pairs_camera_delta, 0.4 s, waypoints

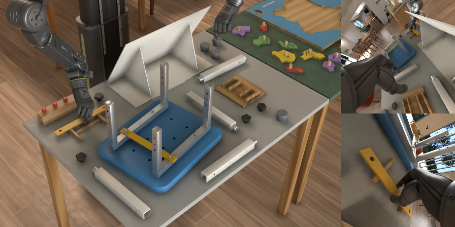R -318 19 1766, -28 86 42, 68 49 -55, 11, tips 13 22 104, 13 53 106, 6 36 57, -8 34 51, -17 33 46. L 186 -294 1796, -1 76 66, 62 -51 60, 23, tips 13 -15 105, 12 -64 105, 5 -36 62, -8 -34 55, -18 -33 50. Base. Camera 1203, 1 -75 -66

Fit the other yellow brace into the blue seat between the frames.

R: position x=+14 y=-31 z=-23 rotation rx=-0.1 ry=-6.2 rz=-4.7 grip=-11 thumb thumb_x=+1 thumb_y=+11 thumb_z=-3 index index_x=+2 index_y=-11 index_z=-3 middle middle_x=+0 middle_y=+0 middle_z=-3 ring ring_x=+0 ring_y=+0 ring_z=-2 little little_x=+0 little_y=+0 little_z=-2 | L: position x=+0 y=+0 z=+0 rotation rx=+0.0 ry=+0.0 rz=+0.0 grip=+1 thumb thumb_x=+0 thumb_y=+0 thumb_z=+0 index index_x=+0 index_y=+0 index_z=+0 middle middle_x=+0 middle_y=+0 middle_z=+0 ring ring_x=+0 ring_y=+0 ring_z=+0 little little_x=+0 little_y=+0 little_z=-1 | base forward=+0 left=+0 turn_left=+0.0
